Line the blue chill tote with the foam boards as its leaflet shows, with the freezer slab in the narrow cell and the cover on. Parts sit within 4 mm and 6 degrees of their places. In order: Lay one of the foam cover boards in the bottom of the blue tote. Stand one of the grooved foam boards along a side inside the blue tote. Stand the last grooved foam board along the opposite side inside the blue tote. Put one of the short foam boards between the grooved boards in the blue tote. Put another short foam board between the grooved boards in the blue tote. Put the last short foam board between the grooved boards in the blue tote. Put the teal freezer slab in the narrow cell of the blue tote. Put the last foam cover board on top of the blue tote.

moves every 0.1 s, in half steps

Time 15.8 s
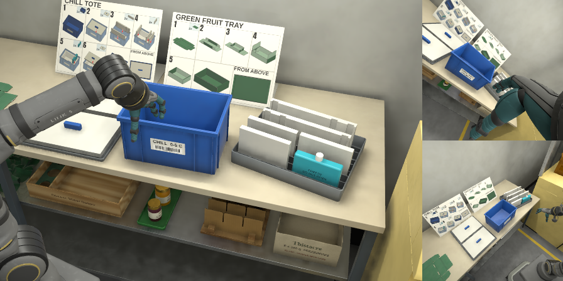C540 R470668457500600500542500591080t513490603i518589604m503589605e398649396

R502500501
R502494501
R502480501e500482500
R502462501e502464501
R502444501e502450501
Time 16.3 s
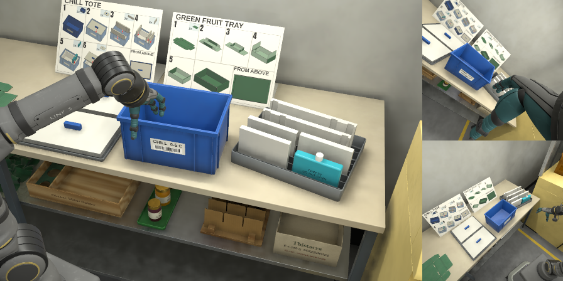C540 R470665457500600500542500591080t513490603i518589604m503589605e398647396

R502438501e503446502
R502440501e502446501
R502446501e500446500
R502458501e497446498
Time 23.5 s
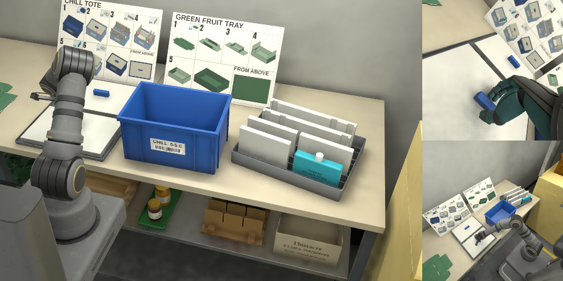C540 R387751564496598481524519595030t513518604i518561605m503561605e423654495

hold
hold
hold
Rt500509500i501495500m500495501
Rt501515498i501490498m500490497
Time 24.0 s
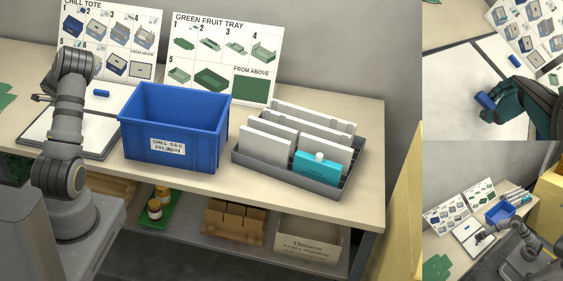C540 R388752564496598481524519595025t513522604i518559605m503559606e422654495

Rt502515498i501490498
Rt502515496i500490497m500490496
Rt502517495i499490497m500491496
Rt501517494m500491495
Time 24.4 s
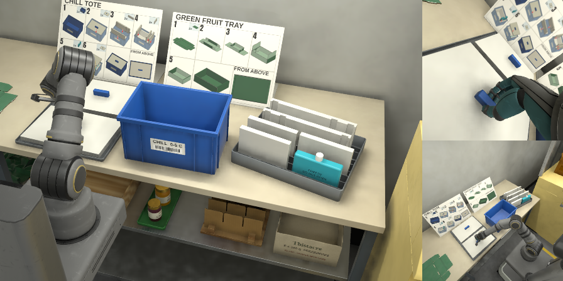C540 R388752564496598481524519595011t514529604i519553604m503552603e422654495

Rm501491496
Rt501518494m501491496
Rt501518493
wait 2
R500488500
R500474500
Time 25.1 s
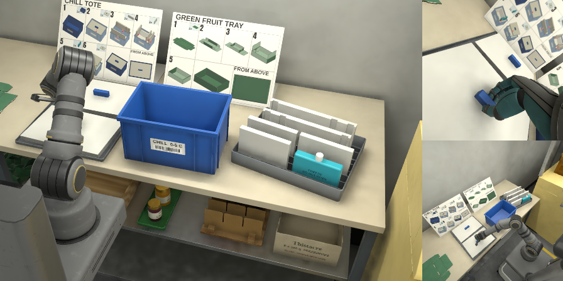C540 R387752564495598481524519595011t514529604i519553604m504552603e422654495

R501452498
R503430499
R503402499e517468464
R502378501
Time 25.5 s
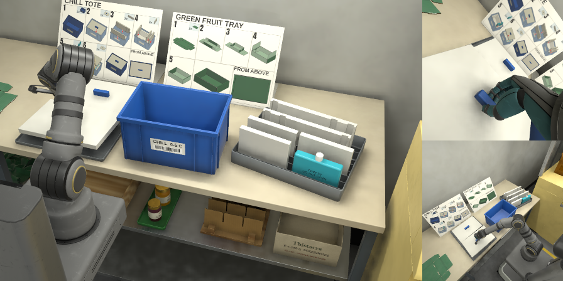C540 R387742564495598482524519595011t514529604i519553604m504552603e424650491

R502364501
R503358499
R501356498
R507358497499500502500
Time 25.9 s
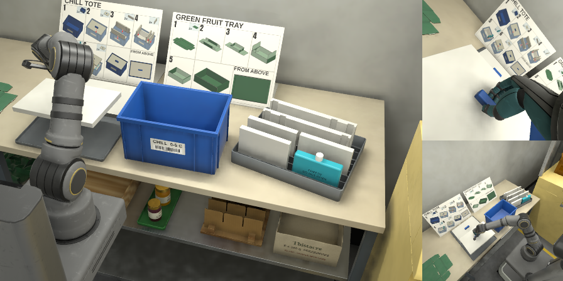C540 R388719564496598482524519595011t514529604i519553604m504552603e425644483

R532368494496500502500
R566386491493500503500e520478459
R606418487491500504500e533482457
R634448483489498507500
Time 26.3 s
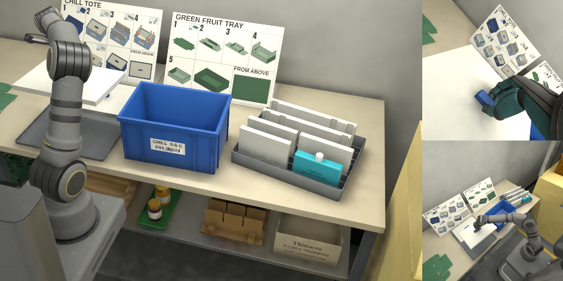C540 R396700563494598479524521595011t514529604i519553604m504552603e428640476

R652468480487498506500
R660478480487498506500
R662482479487498506500
R662486479487500506500
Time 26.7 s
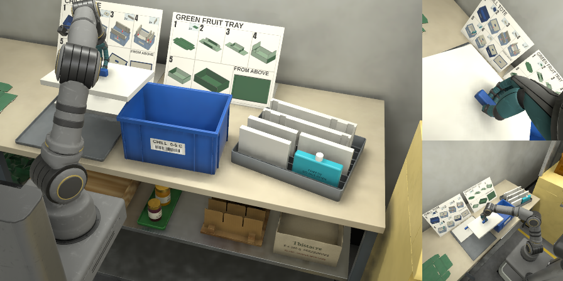C540 R421695560491596473522529593011t514529604i519553604m504552603e434639470

R662488479487500506500e557516495
R661490478487500506500e562524502
R662492477487498506500
R662494477487498506500
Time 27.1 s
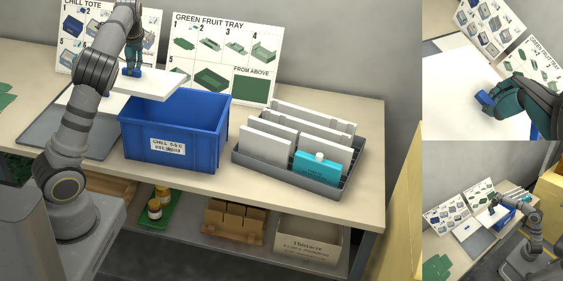C540 R447693556487593466520536591011t514529604i519553604m504552603e443642470

R661498478487498506500
R653502479487498506500
R623514483490500505500
R584524488
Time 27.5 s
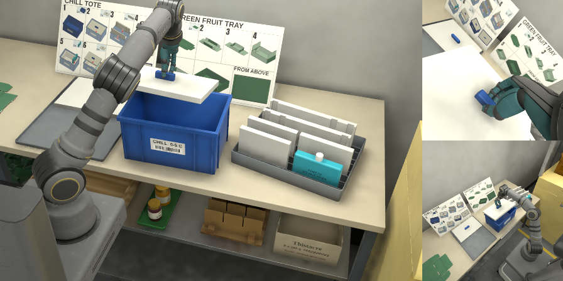C540 R472693553484590459518543588011t514529604i519553604m504552603e453650474

R546522493495500501500
hold
hold
hold
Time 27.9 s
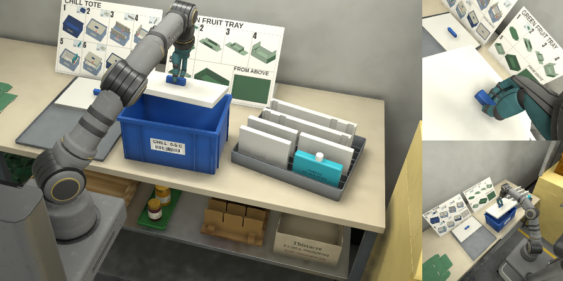C540 R478696552483589457518545587011t514529604i519553604m504552603e456653476

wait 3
R499500502
R497500501
hold
hold
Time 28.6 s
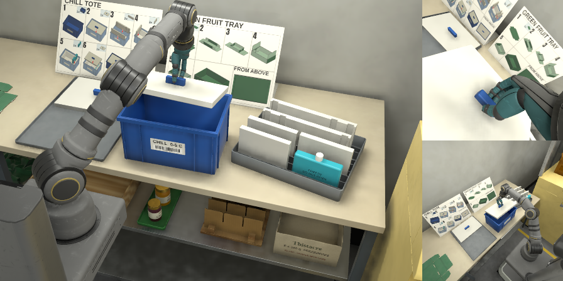C540 R477696552484589457518545587011t514529604i519553604m504552603e455653476

hold
R503506499503498502500
R504512498504494505500
R504520498505492508500
R504526498505492508500
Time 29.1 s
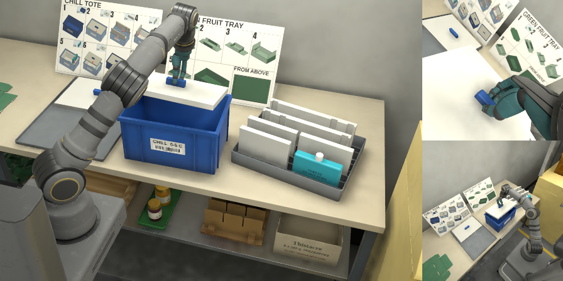C540 R478698552483589458515544589011t514529604i519553604m504552603e456653475

R504530498
R503530499
R504532498
R504534500
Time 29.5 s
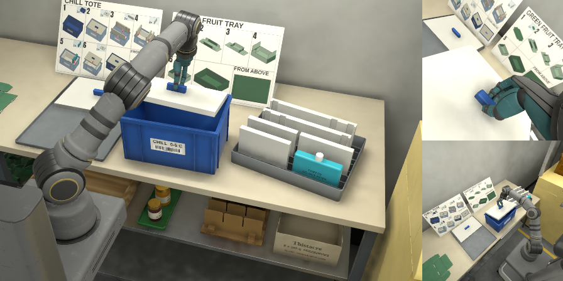C540 R478703551482590459512543589011t514529604i519553604m504552603e458653474

R503540499499498497500e510506495
R500548500500498493500e508504495
R496558500497496489500e505502496
R495564501497498489500
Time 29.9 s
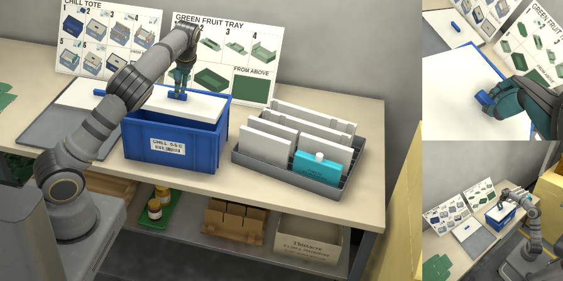C540 R478711551485590459512543589011t514529604i519553604m504552603e459654473

R495568501498498492500
R497570501
R499574497507500497500
R499578495514500497500
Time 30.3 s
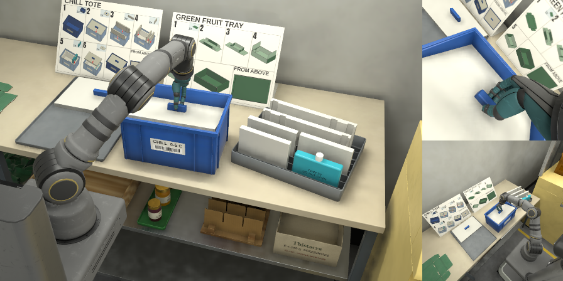C540 R478722552489590458513543589011t514529604i519553604m504552603e460655474

R501580491522500495500
R499580490525500494500
R498580492526500495500
R498580492524500496500
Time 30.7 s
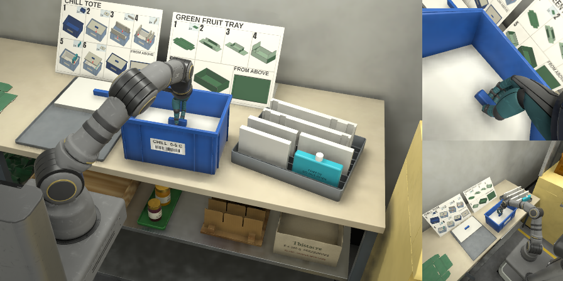C540 R478736551491595470514531594011t514529604i519553604m504552603e462654469

R498574492521500496500
R499568495516500496500
R498554496511500497500
R499542497508500498500
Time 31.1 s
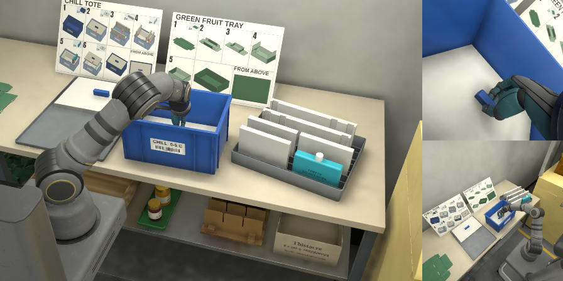C540 R478748550493598479514521597011t514529604i519553604m504552603e464656469

R499528497505500499500
R501518498505500499500
R501510498
R500506500
